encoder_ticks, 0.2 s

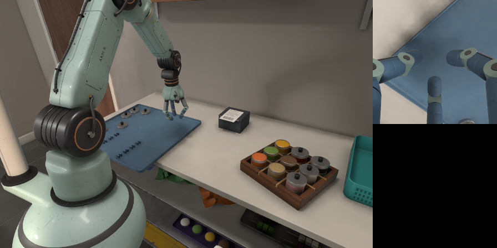R joints 0 28 107 -1 38 -100, 478 -2 129, 2 -1 -100, -19 98 -1, 32, tips 0 -24 147, 20 12 146, -21 12 147. Torso joints 307. Base. Camera -316 -475 605, 77 41 -49, 44 -90 -6
2047,2371,3264,2038,2483,908,32,0,-24,147,20,12,146,-21,12,147,307,0,0,2048

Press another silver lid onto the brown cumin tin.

1976,2377,3253,2033,2492,977,32,0,-24,146,21,12,146,-21,12,146,307,0,0,2048
